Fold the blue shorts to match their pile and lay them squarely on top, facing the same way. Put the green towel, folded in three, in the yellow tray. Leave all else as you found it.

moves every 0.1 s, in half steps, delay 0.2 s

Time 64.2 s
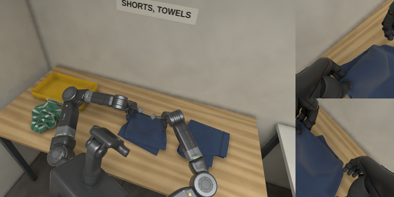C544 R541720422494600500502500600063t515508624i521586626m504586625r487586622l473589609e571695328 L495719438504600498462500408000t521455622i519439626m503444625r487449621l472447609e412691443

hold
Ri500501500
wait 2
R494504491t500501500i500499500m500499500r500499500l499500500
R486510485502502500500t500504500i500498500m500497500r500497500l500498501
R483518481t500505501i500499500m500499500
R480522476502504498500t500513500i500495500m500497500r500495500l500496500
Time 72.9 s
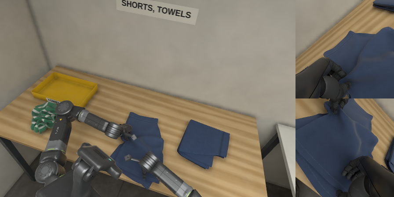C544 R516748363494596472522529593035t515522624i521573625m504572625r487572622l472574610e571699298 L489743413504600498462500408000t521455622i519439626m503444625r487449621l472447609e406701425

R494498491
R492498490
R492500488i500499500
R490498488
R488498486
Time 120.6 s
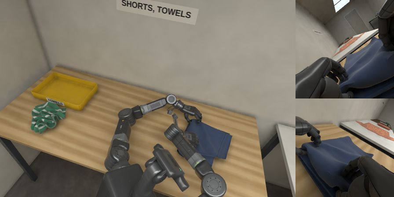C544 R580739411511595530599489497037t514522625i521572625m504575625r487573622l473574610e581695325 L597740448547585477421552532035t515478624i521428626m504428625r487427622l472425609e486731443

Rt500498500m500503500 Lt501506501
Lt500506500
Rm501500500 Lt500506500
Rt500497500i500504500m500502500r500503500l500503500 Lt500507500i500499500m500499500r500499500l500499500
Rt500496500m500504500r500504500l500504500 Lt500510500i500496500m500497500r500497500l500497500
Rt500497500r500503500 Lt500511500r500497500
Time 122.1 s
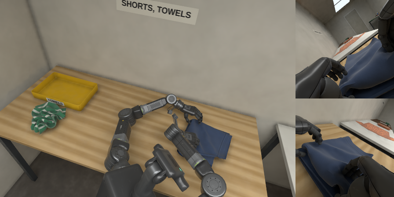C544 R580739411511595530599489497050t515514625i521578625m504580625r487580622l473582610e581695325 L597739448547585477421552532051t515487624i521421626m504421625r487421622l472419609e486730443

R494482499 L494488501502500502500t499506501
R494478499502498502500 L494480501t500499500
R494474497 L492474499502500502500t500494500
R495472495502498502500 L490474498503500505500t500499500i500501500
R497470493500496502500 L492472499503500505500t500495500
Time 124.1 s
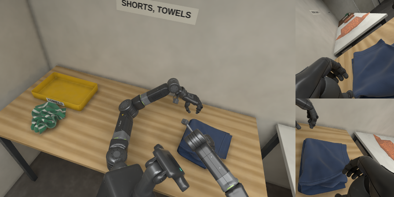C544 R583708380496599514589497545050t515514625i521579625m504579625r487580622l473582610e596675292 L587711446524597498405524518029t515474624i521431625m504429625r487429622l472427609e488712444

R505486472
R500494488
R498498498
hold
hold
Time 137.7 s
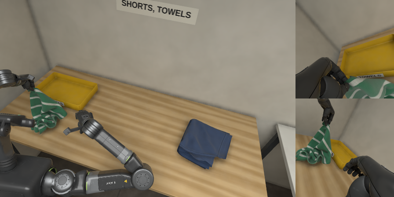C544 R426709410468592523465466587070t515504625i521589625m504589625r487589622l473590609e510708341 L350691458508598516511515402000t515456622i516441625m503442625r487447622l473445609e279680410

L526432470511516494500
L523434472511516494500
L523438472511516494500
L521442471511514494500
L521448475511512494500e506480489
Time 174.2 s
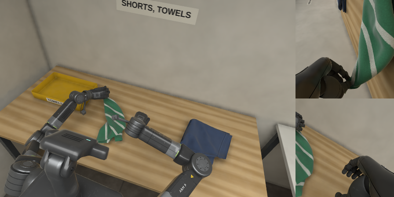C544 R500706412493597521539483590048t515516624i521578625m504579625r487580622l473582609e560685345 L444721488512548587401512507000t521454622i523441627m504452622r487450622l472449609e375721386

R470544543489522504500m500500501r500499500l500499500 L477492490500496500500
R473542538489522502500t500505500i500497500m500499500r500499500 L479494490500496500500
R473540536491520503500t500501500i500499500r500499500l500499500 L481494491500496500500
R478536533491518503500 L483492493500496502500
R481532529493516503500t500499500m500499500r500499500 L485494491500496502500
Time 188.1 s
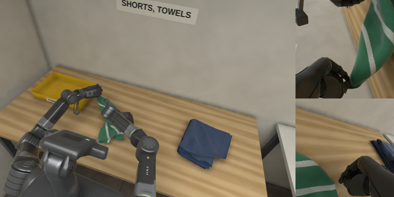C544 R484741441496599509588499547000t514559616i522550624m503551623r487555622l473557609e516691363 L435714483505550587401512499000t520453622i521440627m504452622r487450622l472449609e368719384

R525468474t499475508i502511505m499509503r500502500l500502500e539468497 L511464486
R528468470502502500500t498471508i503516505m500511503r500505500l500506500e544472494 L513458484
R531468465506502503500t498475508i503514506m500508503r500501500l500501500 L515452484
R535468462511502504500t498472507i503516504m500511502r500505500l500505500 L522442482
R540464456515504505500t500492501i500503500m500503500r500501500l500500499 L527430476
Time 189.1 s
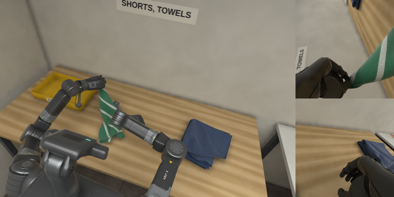C544 R500725424493596525590496542025t513527623i523567627m504566626r487567622l473569609e545685355 L444688475504549587401512498000t520453622i521440627m504452622r487450622l472449609e373711392

R532472449527508509500m500502500l500502500 L545396463
R524474456529508509500t501496500i499504499m500504500r500504500l500504500 L545392463500496500500
R517476460527506507500t501499500i499501499m500501500r500501500l500501500 L545396463500496500500
R508480467525506507500t501497500i499503499m500503499r500503500l500503500 L543400465
R501482474523504506500m500502500 L541404467502498498500
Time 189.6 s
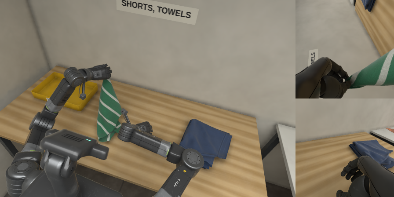C544 R509717412488586550594493534035t514522624i522572626m504571626r487572622l473574609e560686345 L455662466502549587401512496000t520453622i521440627m504452622r487450622l472449609e385696401

R496484477521504506500t500497500i500503500m500503500r500503500l500503500 L538410468
R496486477521504506500m500503500r500502500e507504493 L536418472500498500500
R494488479521504506500t500498500m500502500r500502500 L533422473500498500500
R493486481519504506500i500501500r500502500l500502500 L533424473
R495488483519504506500i500501500m500501500 L531426473502498500500
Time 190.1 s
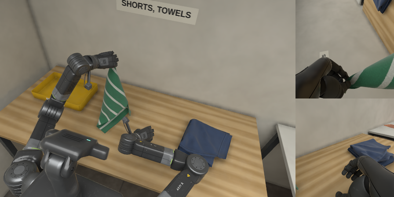C544 R509712406486573567595492529042t515519624i521575625m504575625r487576622l473578609e564689341 L466639458501548588401512494000t520453622i521440627m504452622r487450622l472449609e399678405

R495488483519504506500t500498500i500502500 L529430475
R495490483517502505500m500501500r500501500 L529434477502498500500
R495490485517502505500m500501500l500501500 L526438478500496498500
R496492487518502503500i500501500 L526440480
R496494487516502503500t501499500m500501500r500501500 L524444480
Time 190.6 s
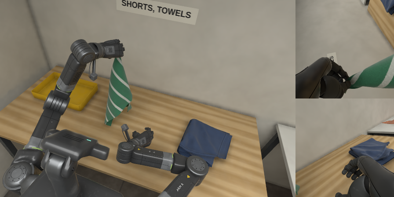C544 R508709402485559579597492524046t514516624i521577625m504577625r487578622l473580609e564691341 L474621453499548588401512493000t520453622i521440627m504452622r487450622l472449609e409662403

R496496489514502502500 L522448482502498500500
R496496489513502504500t500499500i500501500m500501500r500501500l500501500e500496500 L519452483
R496496491511502504500e501470506 L517458485
R499496494512502502500t500499500i500501500m500501500r500501500e500452510 L515460486
R499498496510502502500 L512466488500498500500
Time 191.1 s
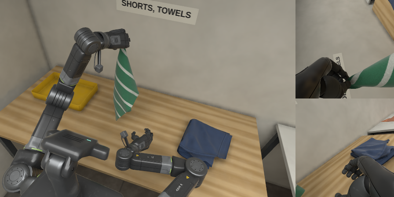C544 R507707400485546587597492521048t515515624i521578625m504579625r487579622l473581609e564691341 L481606448497548588401512490000t520453622i521440627m504452622r487450622l472449609e418647398

R499498496508500501500 L510472490
L508482491
hold
hold
hold
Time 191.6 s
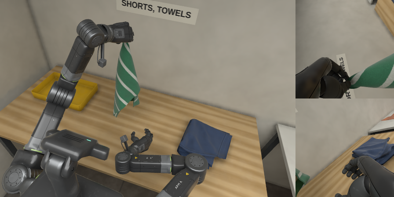C544 R507707399485540590598492520050t515515624i521579625m504579625r487580622l473581609e564688341 L484599446496548588401512489000t520453622i521440627m504452622r487450622l472449609e422641394

hold
R500498498
L496498497
hold
hold
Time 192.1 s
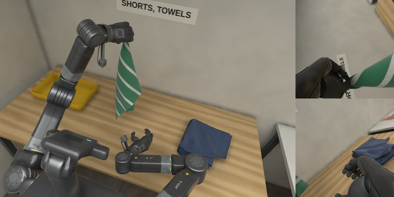C544 R507707399485540590598492520050t515515624i521579625m504579625r487580622l473581609e564688341 L484599446497548588401512489000t520453622i521440627m504452622r487450622l472449609e422641394

hold
hold
hold
hold
hold
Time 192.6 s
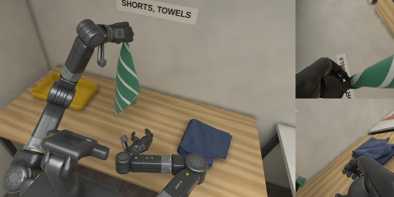C544 R507707399485540590598492520050t515515624i521579625m504579625r487580622l473581609e564688341 L483600446497548588401512489000t520453622i521440627m504452622r487450622l472449609e422642395

hold
hold
hold
hold
hold
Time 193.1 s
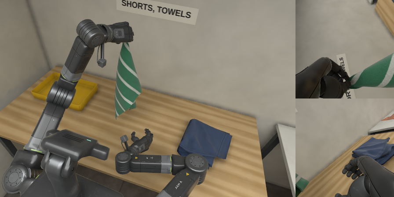C544 R507707399485540590598492520050t515515624i521579625m504579625r487580622l473581609e564688341 L483600446497548588401512489000t520453622i521440627m504452622r487450622l472449609e422642395

hold
hold
hold
hold
hold
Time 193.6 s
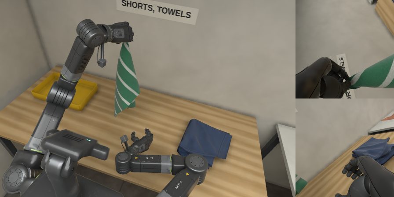C544 R507707399485540590598492520050t515515624i521579625m504579625r487580622l473581609e564688341 L483599446497548588401512489000t520453622i521440627m504452622r487450622l472449609e422642395

hold
hold
hold
hold
hold
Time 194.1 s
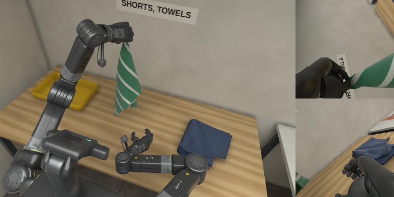C544 R507707399485540590598492520050t515515624i521579625m504579625r487580622l473581609e564688341 L483600446497548588401512489000t520453622i521440627m504452622r487450622l472449609e422642395

hold
hold
hold
hold
hold
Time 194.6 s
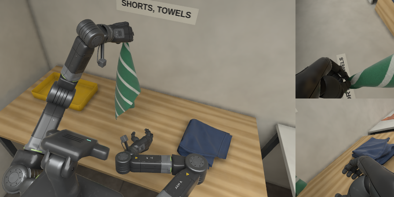C544 R507707399485540590598492520050t515515624i521579625m504579625r487580622l473581609e564688341 L483600446497548588401512489000t520453622i521440627m504452622r487450622l472449609e422642395

hold
hold
hold
hold
hold
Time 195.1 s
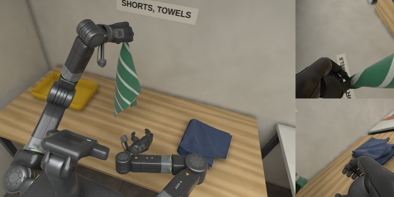C544 R507707399485540590598492520050t515515624i521579625m504579625r487580622l473581609e564688341 L483600446497548588401512489000t520453622i521440627m504452622r487450622l472449609e422642395

hold
hold
hold
hold
hold
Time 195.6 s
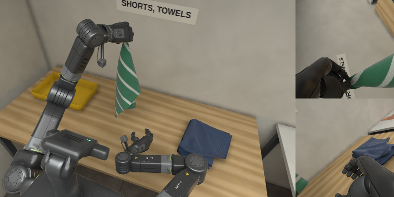C544 R507707399485540590598492520050t515515624i521579625m504579625r487580622l473581609e564688341 L483600446497548588401512489000t520453622i521440627m504452622r487450622l472449609e422642395

hold
hold
hold
hold
hold
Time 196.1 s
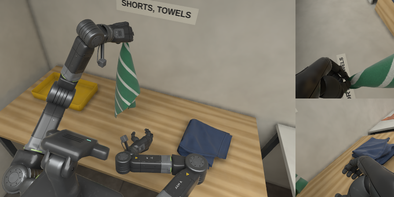C544 R507707399485540590598492520050t515515624i521579625m504579625r487580622l473581609e564688341 L483600446497548588401512489000t520453622i521440627m504452622r487450622l472449609e422642395

hold
hold
hold
hold
hold
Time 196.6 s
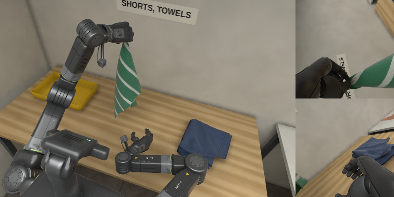C544 R507707399485540590598492520050t515515624i521579625m504579625r487580622l473581609e564688341 L483600446497548588401512489000t520453622i521440627m504452622r487450622l472449609e422642395

hold
hold
hold
hold
hold
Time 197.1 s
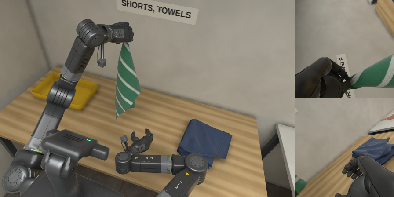C544 R507707399485540590598492520050t515515624i521579625m504579625r487580622l473581609e564688341 L483600446497548588401512489000t520453622i521440627m504452622r487450622l472449609e422642395

hold
hold
hold
hold
hold
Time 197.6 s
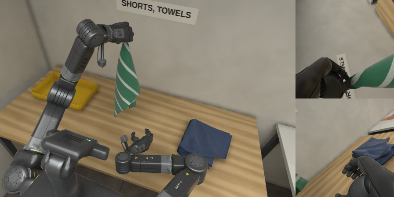C544 R507707399485540590598492520050t515515624i521579625m504579625r487580622l473581609e564688341 L483600446497548588401512489000t520453622i521440627m504452622r487450622l472449609e422642395

hold
hold
hold
hold
hold
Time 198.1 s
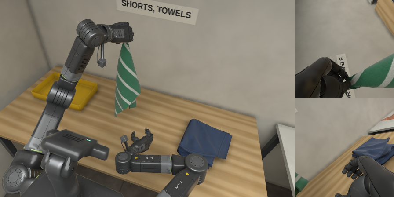C544 R507707399485540590598492520050t515515624i521579625m504579625r487580622l473581609e564688341 L483600446497548588401512489000t520453622i521440627m504452622r487450622l472449609e422642395

hold
hold
hold
hold
hold
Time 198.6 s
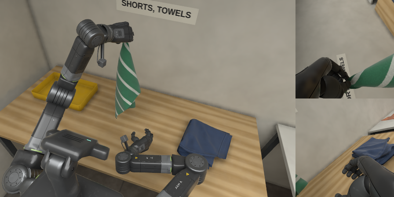C544 R507707399485540590598492520050t515515624i521579625m504579625r487580622l473581609e564688341 L483600446497548588401512489000t520453622i521440627m504452622r487450622l472449609e422642395

hold
hold
hold
hold
hold
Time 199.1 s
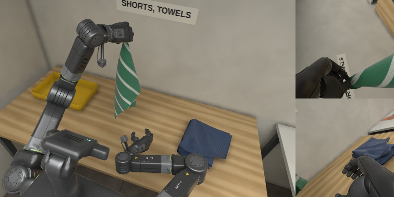C544 R507707399485540590598492520050t515515624i521579625m504579625r487580622l473581609e564688341 L483600446497548588401512489000t520453622i521440627m504452622r487450622l472449609e422642395

hold
hold
hold
hold
hold
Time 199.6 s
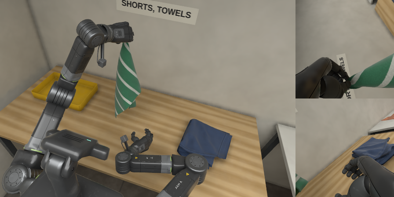C544 R507707399485540590598492520050t515515624i521579625m504579625r487580622l473581609e564688341 L483600446497548588401512489000t520453622i521440627m504452622r487450622l472449609e422642395

hold
hold
hold
hold
hold
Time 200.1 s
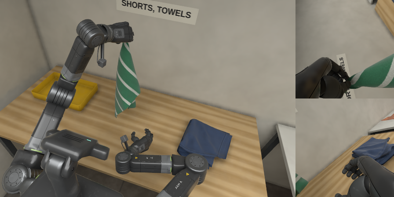C544 R507707399485540590598492520050t515515624i521579625m504579625r487580622l473581609e564688341 L483600446497548588401512489000t520453622i521440627m504452622r487450622l472449609e422642395

hold
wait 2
R495498505498496500500e503506496
R491498515494492499500m500499500e503510494
R489498525492488499500e506514491
R488498530491486496500t500501500r500499500l500499500e506516489
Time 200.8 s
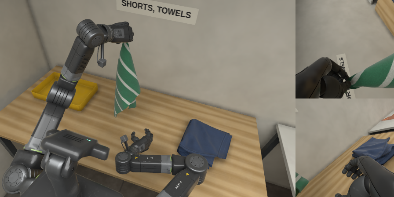C544 R506707400484541590597492521050t515515624i521579625m504579625r487580622l473581609e564688341 L483599446497548588401512489000t520453622i521440627m504452622r487450622l472449609e422642395

R488498534489482496500i500499500e506518489
R487498538489480496500e506516489
R487498538489480496500t500505500i500497500m500498500r500499500e505504493
R487496540489480496500t500501500i500499500m500499500
R487498536489482496500t500504500i500498500m500499500 L496498497
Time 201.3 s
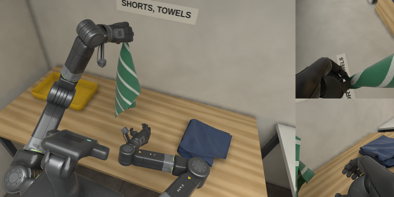C544 R503708409472551582593492537048t515515624i521578625m504578625r487579622l473580609e566692338 L483600446496548588401512489000t520453622i521440627m504452622r487450622l472449609e422642395

R488498532489484496500t500499500i500499500r500499500l500499500
R489498528490486498500i500499500
R492496521492490499500i500501500
R496498511496494499500
R498496502
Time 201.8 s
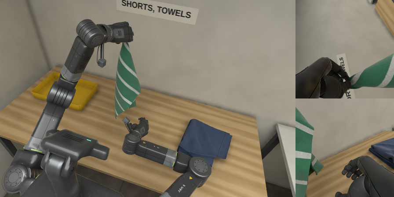C544 R500708418463559572587494550044t515517624i521576625m504577625r487578622l473580609e566689339 L483600446497548588401512489000t520453622i521440627m504452622r487450622l472449609e421642395

R498498498
hold
hold
hold
R498500498
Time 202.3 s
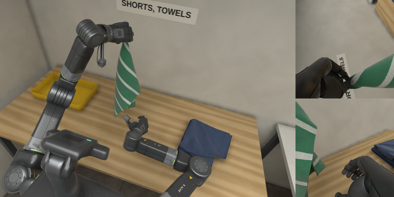C544 R499708419461560570585494552045t515517624i521577625m504577625r487578622l473580609e566689339 L483600446497548588401512489000t520453622i521440627m504452622r487450622l472449609e421642395

R496500499
hold
hold
R500498498
hold
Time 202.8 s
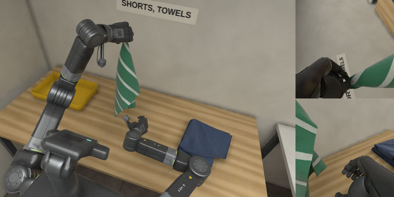C544 R499708419461560570585494552045t515517624i521577625m504577625r487578622l473580609e566689339 L483600446496548588401512489000t520453622i521440627m504452622r487450622l472449609e421642395

hold
hold
hold
hold
hold
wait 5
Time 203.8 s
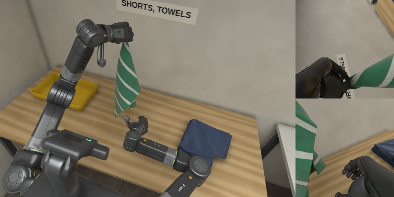C544 R499708419461560570585494552045t515517624i521577625m504577625r487578622l473580609e566689339 L483600446497548588401512489000t520453622i521440627m504452622r487450622l472449609e421642395

hold
hold
R505496497502496500500
R511492496502490502500
R515490495504486503500e530492469
R518488493505484505500
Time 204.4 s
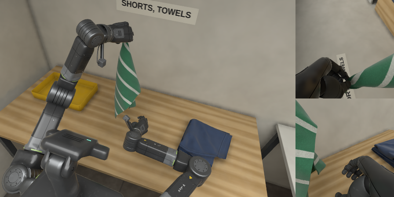C544 R499708419461560570585494553045t515517624i521577625m504577625r487578622l473580609e566689339 L483600446497548588401512489000t520453622i521440627m504452622r487450622l472449609e421642395

R519486493505482505500
R519486495505480505500
R519486497505478505500
R519484497505476507500
R520482500504474509500
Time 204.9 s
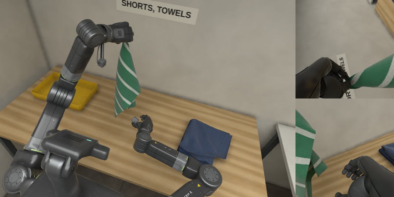C544 R504706418448555565576495565045t515517624i521577625m504577625r487578622l473580609e575688329 L483599446497548588401512489000t520453622i521440627m504451622r487450622l472449609e421642395

R518482501504474509500
R516480503504472509500e521478463
R513478504504470509500
R513476506504470509500
R509478508504470511500
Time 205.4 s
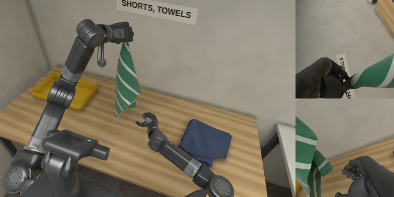C544 R508702418431549553560497580045t515517624i521577625m504577625r487578622l473580609e581685317 L483599446497548588401512489000t520453622i521440627m504451622r487450622l472449609e421642395

R505480507503472509500
R499482506503474509500
R502480511503480507500i500499500e492432511
R506482513503486505500e494482511
R503484509501486504500e499536508
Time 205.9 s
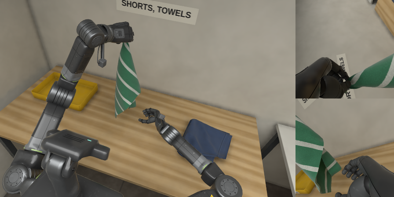C544 R509696420414540532535499594045t515517624i521577625m504577625r487578622l473580609e583671315 L483600446496548588401512489000t520453622i521440627m504451622r487450622l472449609e421642395

R497490504499484506500e498560510
R497486506501482506500t500501500i500499500r500499500l499499500e493556515
R494482513501476506500m500499500
R491478519501472508500l500499500
R488476520500470510500
